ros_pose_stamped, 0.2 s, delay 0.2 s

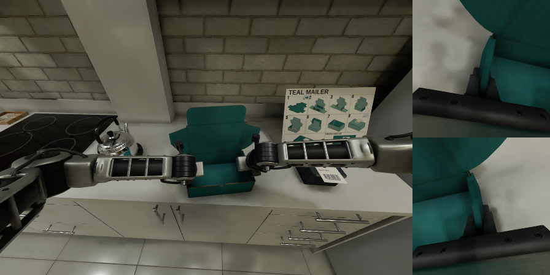R 471 -158 851, 45 5 -89, 12 -99 0, 9. L 447 71 854, 52 6 -85, 12 -99 0, 10. Base. Head 0 41. Camera 120 0 1325, 75 0 -66, 0 -100 0
right_pose: {position: {x: 0.4714, y: -0.1578, z: 0.8506}, orientation: {x: -0.971, y: -0.057, z: -0.233, w: 0.012}}
right_gripper: {position: 0.0092}
left_pose: {position: {x: 0.4471, y: 0.0708, z: 0.8536}, orientation: {x: -0.961, y: -0.056, z: -0.271, w: 0.016}}
left_gripper: {position: 0.0098}
base: {forward: 0.0000, left: 0.0000, turn_left: 0.000}
head: {pan: 0.000, tilt: 0.721}

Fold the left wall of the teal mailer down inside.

right_pose: {position: {x: 0.4729, y: -0.1570, z: 0.8500}, orientation: {x: -0.971, y: -0.062, z: -0.231, w: 0.014}}
right_gripper: {position: 0.0065}
left_pose: {position: {x: 0.4480, y: 0.0765, z: 0.8436}, orientation: {x: -0.962, y: -0.044, z: -0.263, w: 0.062}}
left_gripper: {position: 0.0398}
base: {forward: 0.0000, left: -0.0001, turn_left: 0.000}
